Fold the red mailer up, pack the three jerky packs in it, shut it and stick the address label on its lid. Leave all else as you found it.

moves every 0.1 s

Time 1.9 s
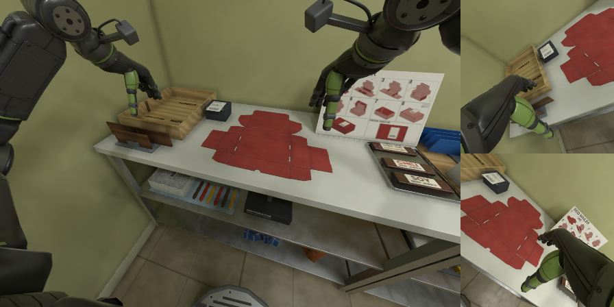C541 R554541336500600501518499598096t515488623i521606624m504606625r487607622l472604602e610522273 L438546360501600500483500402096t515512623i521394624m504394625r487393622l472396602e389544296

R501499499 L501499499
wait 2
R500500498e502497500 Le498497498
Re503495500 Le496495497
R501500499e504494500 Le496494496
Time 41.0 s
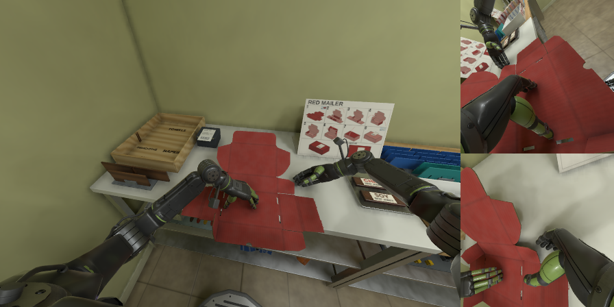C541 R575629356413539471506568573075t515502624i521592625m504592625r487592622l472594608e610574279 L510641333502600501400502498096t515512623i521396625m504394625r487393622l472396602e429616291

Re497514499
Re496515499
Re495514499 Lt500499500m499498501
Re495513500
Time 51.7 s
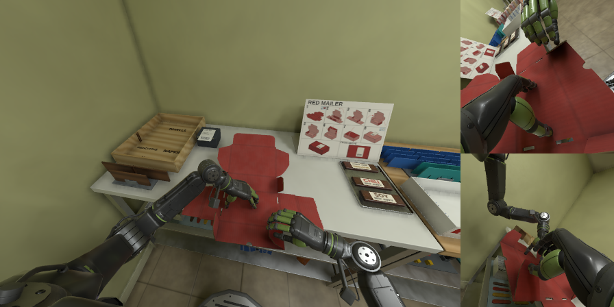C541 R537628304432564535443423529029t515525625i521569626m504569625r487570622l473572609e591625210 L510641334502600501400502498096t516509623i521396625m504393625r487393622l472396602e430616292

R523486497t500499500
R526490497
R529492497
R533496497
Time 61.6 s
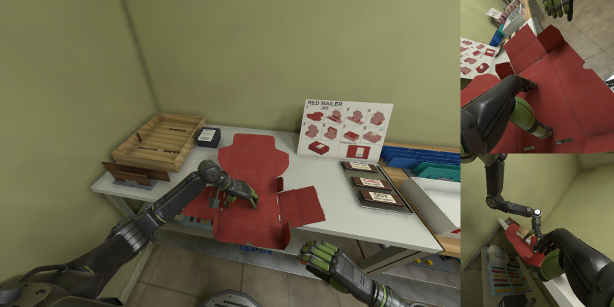C541 R554634283442566548449424542035t515522625i521572626m504572625r487573622l472575609e581616181 L510641334502600501400502498096t515509623i521396625m504393625r487393622l472396602e429616292

R457513500500513501500 Lm500499501
R459514502500513501500e457498484
R463516511500513500500e471499492
R468517519500513500500e483503500
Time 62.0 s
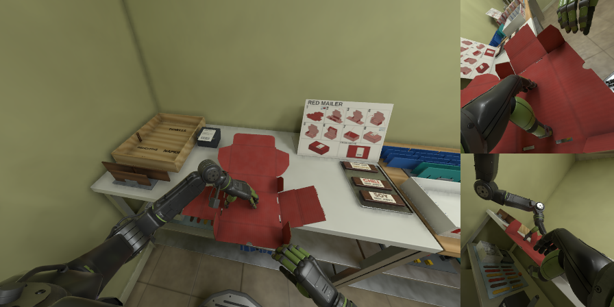C541 R537640286452565559459424550035t515522625i521572626m504572625r487573622l472575609e564616175 L510641334502600501400502498096t515509623i521396625m503393625r487393622l472396602e430616292

R472516525499513500500e490507508
R476515527499512500500e495510513 Lm501499500
R482509527500509500500e503512517
R488503527500506500500e510513520
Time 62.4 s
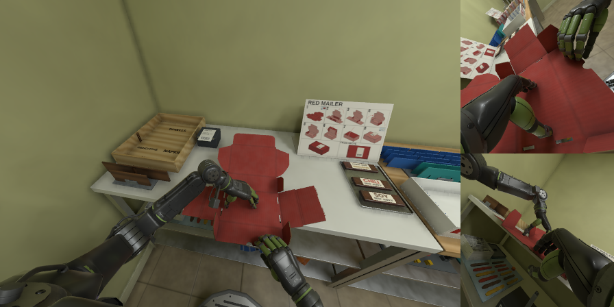C541 R527646297463565566468424557035t515522625i521572626m504572625r487573622l472575609e562620180 L510641334502600501400502498096t515509623i521396625m504393625r487393622l472396602e430616292

R492500527500504500500e509514522
R495498525500503500500e505512521 Lt502499500m501500501
R498493514499500499500e508507514
R500487504498496499500e511502506
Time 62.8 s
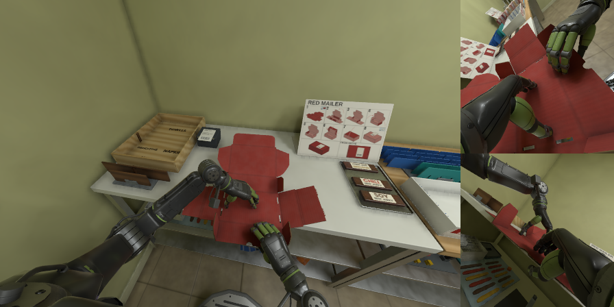C541 R524645306466566567470425559036t515521625i521572626m504572625r487573622l472575609e565624188 L510641334502600501400502497096t516509623i521396625m505393625r487393622l472396602e430616292

R503484499497491500500e516502508 Lt501499500m500500501
R506483500496485502500e526503516 Lm500501501
R509484502493480502500e537504527
R512484504489477502500t499500500i500503500m500502500r500502500l500503500
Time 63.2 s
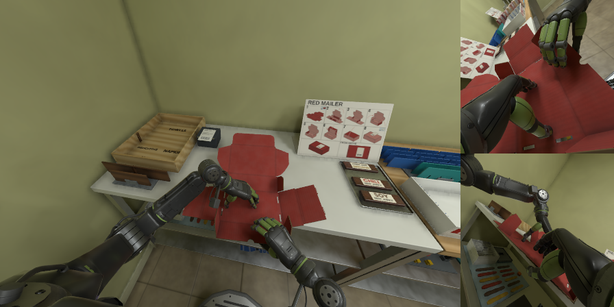C541 R525639306452569554459428556038t516519625i521572626m504572625r487573622l472575609e576626195 L510641334502600501400502497096t516508623i521396625m503392625r487393622l472396602e430616292

R514484505485478501500t498500499
R514484507483482499500t497498499i500505500m500505500r500505500l500505500 Lm502503501
R512485510481489498500t497499499 Lt500501500m502504501
R509486512480496498500t497498499i500505500m500505500r500505500l500505500 Lm503505501
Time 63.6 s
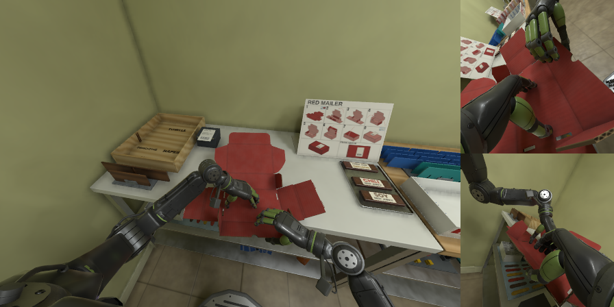C541 R529633307442579522445443560049t517513624i521577626m504577625r487577622l472580609e592624213 L510641334501600501400501497096t517507623i521396625m502391625r487393622l472396602e430616292

R508488514481502497500t496500500 Lm503506501
R508490516482508496500t496499500i500505500m500505500r500505500l500504500 Lt499502500
R506492518483514494500i500504500l500503500e499501526 Lm503506501
R505494518484518492500t497500500i500505500m500505500r500505500l501502500e492504525
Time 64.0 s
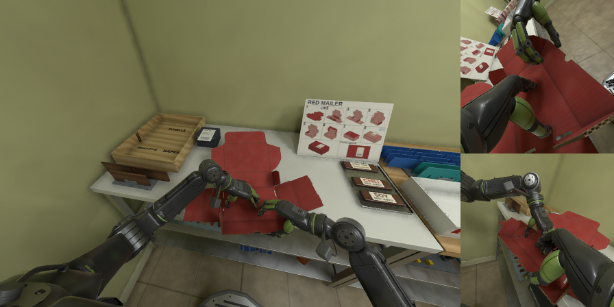C541 R533630313448585506451465580059t514508624i521582626m504582625r487583622l472585609e595624226 L511641334501600501400501497096t516507623i521396625m504393625r487393622l472396602e430616292

R503497516484520490500r500504500e488505526 Lt500501500m502505502
R502499514484521488500t501496500i500505500m500506500r500506500l500506499 Lm502505502
R502501512485521487500t502497500m500504500
R503502509486518488500 Lm502506502
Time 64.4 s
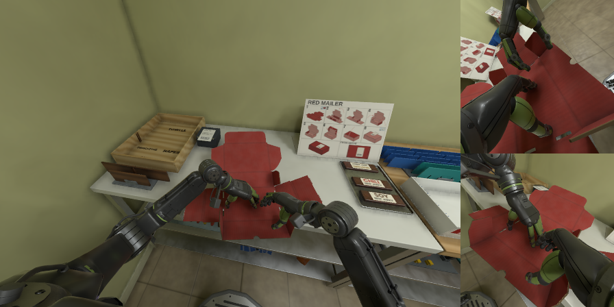C541 R535630319464593498475492596067t514506624i521588626m504588625r487589622l473590608e589625238 L511641334501600501400501497096t516507623i521396625m504393625r487393622l472396602e430616292

R502501504491511492500
R500500501
hold
hold
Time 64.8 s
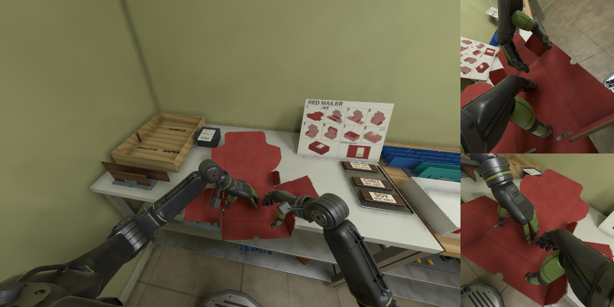C541 R536631320470595494484501599068t515505624i521588626m504589625r487590622l472591608e587625243 L511641334502600501400502497096t516507623i521396625m504393625r487393622l472396602e430616292

Lm502507501
hold
R499499498 Lt499501500
hold
hold
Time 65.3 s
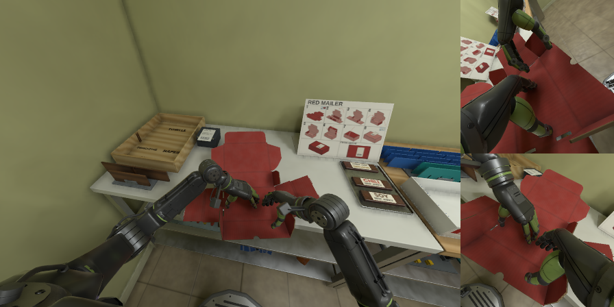C541 R536631320470595494484501599068t515505624i521588626m504589625r487590622l472591608e587625243 L511641334501600501400501497096t516507623i521396625m504393625r487393622l472396602e430616292

R499500499 Lm501507501
hold
hold
hold
Re503498501
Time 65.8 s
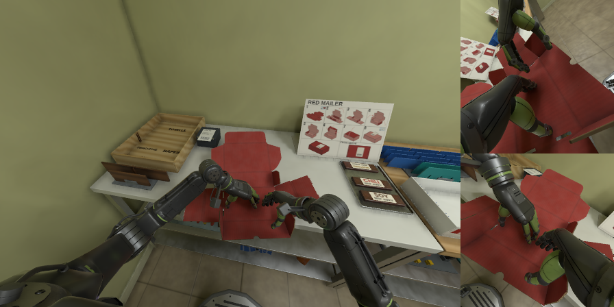C541 R536631320470595494484501599068t515505624i521588626m504589625r487590622l472591608e587625243 L511641334501600501400501497096t516507623i521396625m504394625r487393622l472396602e430616292

Re517490504
Re530482507
Re533478509 Lm501506502
Re532476509
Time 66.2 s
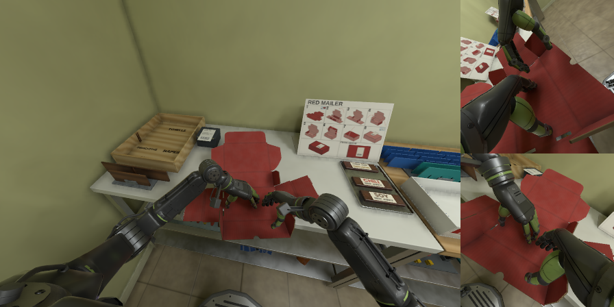C541 R536631320470595494484501599068t515505624i521588626m504589625r487590622l472591608e598619245 L511641334501600501400501497096t516507623i521396625m504394625r487393622l472396602e430616292

Re529474509
Re527473510
R500499499499500500500e520478508
Re510489504
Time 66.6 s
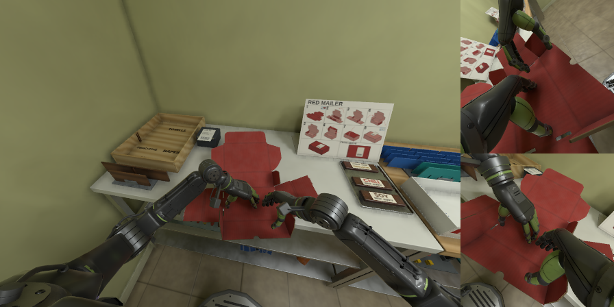C541 R536631320470595493484502599068t515505624i521588626m504589625r487590622l472591608e609608250 L511641333502600501400502497096t516507623i521396625m504394625r487393622l472396602e430616292

hold
hold
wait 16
Lt500501499
hold
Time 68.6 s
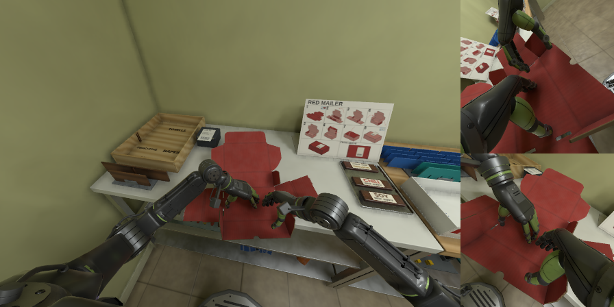C541 R536631320470595493484502599068t515505624i521588626m504589625r487590622l472591608e609607250 L511641334502600501400502497096t516507623i521396625m504394625r487393622l472396602e430616292

hold
hold
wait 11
R495497492508492500500t500509500i500493500m500492500r500492500l500489501 L496506498499501503500
R490495485516484499500t500513500i500489500m500488500r500489500l500485501 L497505498499500504500
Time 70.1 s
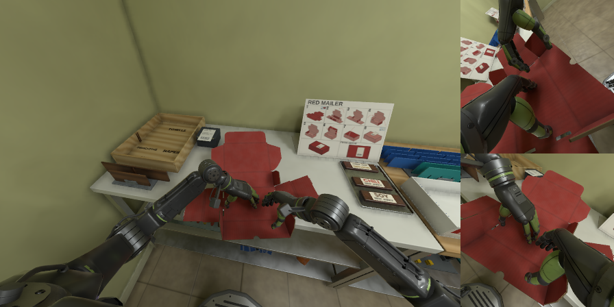C541 R535630319470595496479497598065t515507624i521587626m504587625r487588622l473588609e611607248 L511641333502600501400502498096t516508622i521396625m504393625r487393622l472396602e430616291

R489495481518482499500t500512500i500489500m500488500r500488500l500487500 L497503498499500505500t499501500
R490496482518483499500t500501500i500497500m500497500r500494500l500498500 L497502498499500506500t499504501
R491496483518483499500t501510499i500495499m500497499r500494500l500498500 L498502498
R492497482517485500500t500502500i500495500m500496500
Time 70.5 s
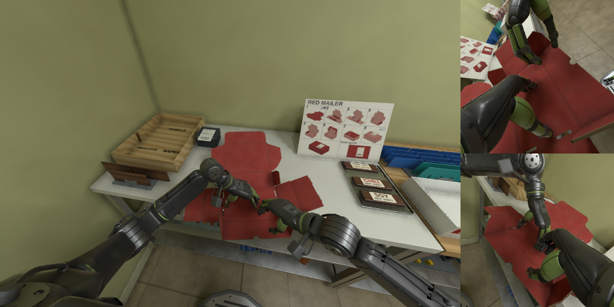C541 R532629313471595513457475587046t515516624i521578626m504577625r487577622l472577609e616605238 L510640333498600501400498497096t515511623i521396625m504392625r487393622l472396602e430615293

R493500482516488502500t500503500 Lt500501500
R494502482516491504500t501510498i500494499m500497499
R495503481516493506500t502525493i500487497m500493498 L496504498499502502500m501508501
R495504481516494507500t500498500i500501500m500500501 L495504497499505502500
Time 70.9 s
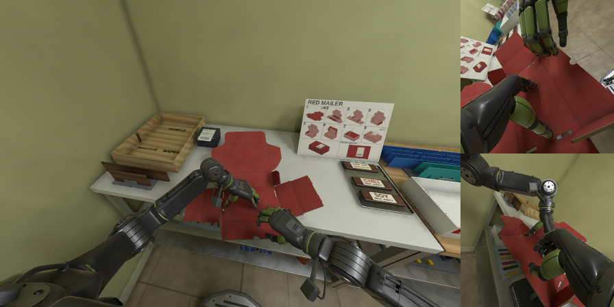C541 R529629304463587532444451567022t516532622i521567624m504571624r487573622l472575609e620602226 L510640333498600501400498498096t515513623i521396625m504393625r487393622l472396602e430615293

R495505482516495507500m500502501 L494503496499507503500
R493507481515497508500m500503501 L494503496499508503500
R491512481513502509500 L494503497500508502500
R490517481511508509500 L494504496500507502500m501505502
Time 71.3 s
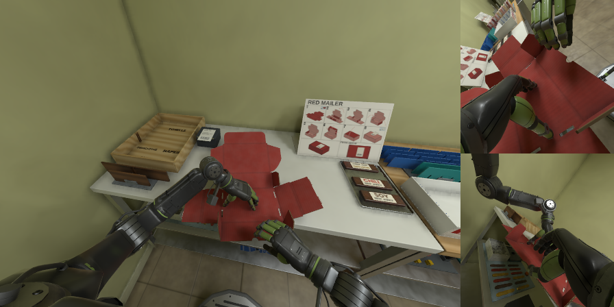C541 R526632297452573549449431552036t515522624i521572625m504572625r487573622l472575609e615605210 L509640333498600501400498509096t515513623i521396625m504395625r487393622l472396602e430614294

R489520486509512507500 L495504496499507503500
R488521497505515503500 L495504495499507503500
R490517505501514501500 L496504497499505503500m502504501
R495508504499508500500 L496504498499504503500
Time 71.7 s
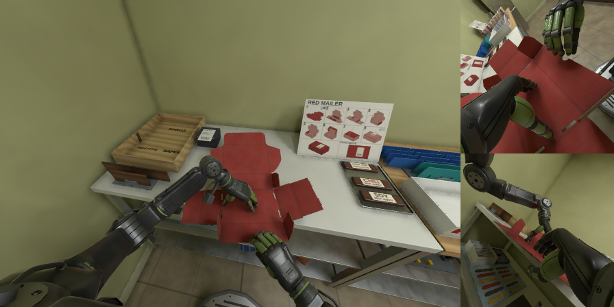C541 R522640295457565563463424554036t515521624i521572625m504572625r487573622l472575609e593616191 L508640332498600502401498516096t515513623i521396625m503395625r487393622l472396602e430613295

L497505498m503504501
L498506498
L498507498m503504502
L498509497500501504500
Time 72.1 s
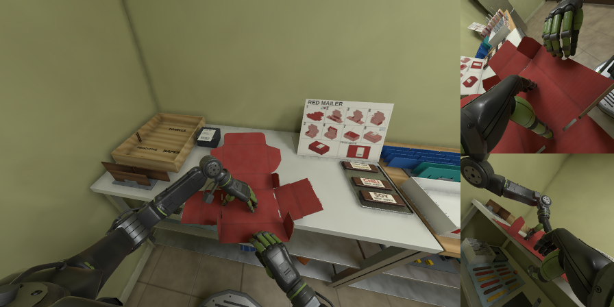C541 R522641296460565564466424556036t515521624i521572625m504572625r487573622l472575609e591617190 L508640332499600502402498518096t515513623i521396625m504395625r487393622l472396602e430613295

Lm503503502
L498509497499501505500
hold
Lm503502502
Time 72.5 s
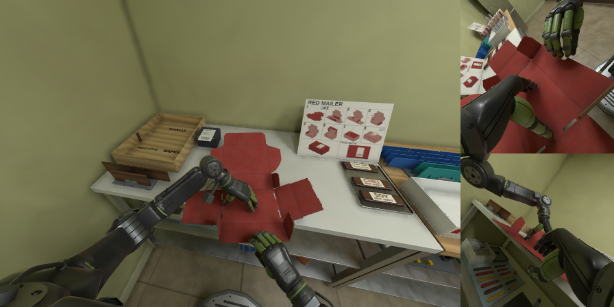C541 R522641296460565564465424556036t515521624i521572625m504572625r487573622l472575609e591617190 L508640333499600502402498518096t515513623i521396625m504395625r487393622l472396602e430613295

hold
L497510497
hold
R501500501 Lm503501502
hold
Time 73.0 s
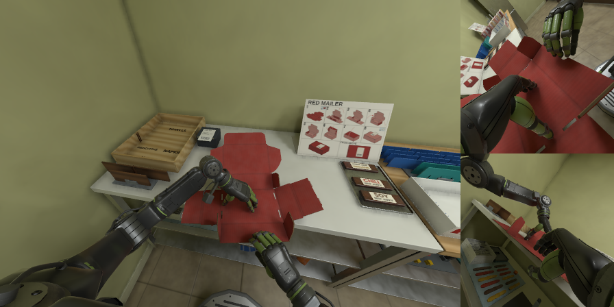C541 R522641296460565564465424556036t515521624i521572625m504572625r487573622l472575609e591617190 L508640333499600502402499518096t515513623i521396625m504394625r487393622l472396602e430613295

hold
hold
hold
Lm503501502
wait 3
Re495501497
hold
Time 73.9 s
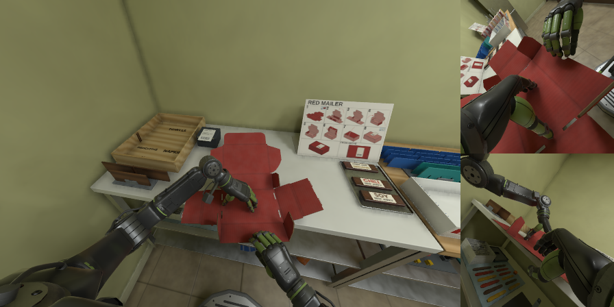C541 R522641296460565564465424555036t515521624i521572625m504572625r487573622l472575609e591617190 L508640333499600502402499518096t515513623i521396625m504394625r487393622l472396602e430613295

Lm503500502
Re495501497
hold
hold
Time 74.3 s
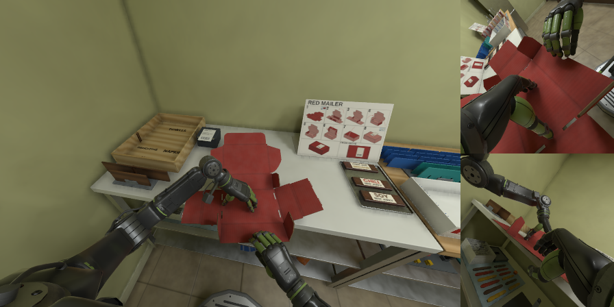C541 R522641296460565564465424556036t515521624i521572625m504572625r487573622l472575609e589617189 L508640333499600502402499518096t515513623i521396625m504394626r487393622l472396602e430613295

Re494501496
hold
R500499500e488502494 Lm502500501
Re480503490
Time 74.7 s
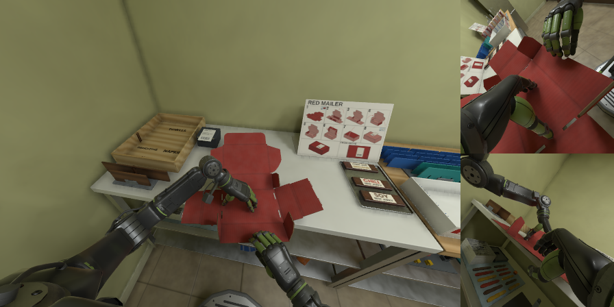C541 R522641296460566564465424556036t515521624i521572625m504572625r487573622l472575609e586618187 L508640333499600502402499518096t515513623i521396625m504394626r487393622l472396602e430613295

R500499500e472504488
R500499501e465504487
Re473503491
hold
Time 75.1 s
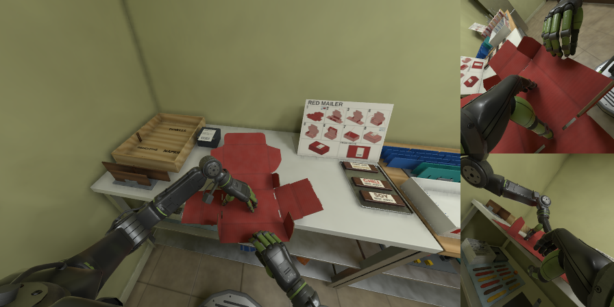C541 R522641296460566564465425556036t515521624i521572625m504572625r487573622l472575609e574619182 L508641333499600502402499518096t515513623i521396625m504393625r487393622l472396602e430613295

hold
L499505497
L499500497
L500496497
